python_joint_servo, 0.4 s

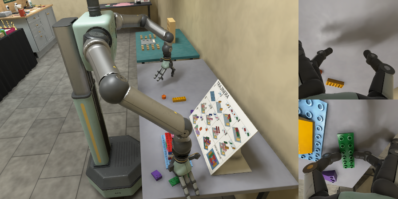R joints 75 76 -113 76 -53 5 159, 401 -609 755, -1 0 -100, 40 -92 0, 25, tips 0 -24 129, 23 97 134, 0 19 130, -23 99 132. L joints 77 49 -99 103 -74 -13 -13, 475 259 820, 0 1 -100, 92 39 0, 76, tips 0 48 145, 23 -102 129, 0 -46 146, -23 -101 131. Torso joints 759. Base. Camera 273 -1119 1558, 3 82 -57, 100 -7 -6
right.servo_j([1.313, 1.329, -1.971, 1.329, -0.925, 0.087, 2.769])
right.gripper.move(0.025)
right.move_thumb(0.000, -0.024, 0.129)
right.move_index(0.023, 0.097, 0.134)
right.move_middle(0.000, 0.019, 0.130)
right.move_ring(-0.023, 0.099, 0.132)
left.servo_j([1.351, 0.849, -1.732, 1.806, -1.289, -0.224, -0.226])
left.gripper.move(0.076)
left.move_thumb(0.000, 0.048, 0.145)
left.move_index(0.023, -0.102, 0.129)
left.move_middle(0.000, -0.046, 0.146)
left.move_ring(-0.023, -0.101, 0.131)
torso.move(0.759)
base.move(0.000, 0.000, 0.000)

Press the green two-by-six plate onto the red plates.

right.servo_j([1.409, 1.396, -1.937, 1.422, -1.048, 0.054, 2.435])
right.gripper.move(0.010)
right.move_thumb(0.000, -0.019, 0.127)
right.move_index(0.023, 0.095, 0.135)
right.move_middle(0.000, 0.011, 0.127)
right.move_ring(-0.023, 0.098, 0.133)
left.move_index(0.023, -0.102, 0.130)
left.move_middle(0.000, -0.047, 0.146)
left.move_ring(-0.023, -0.104, 0.128)
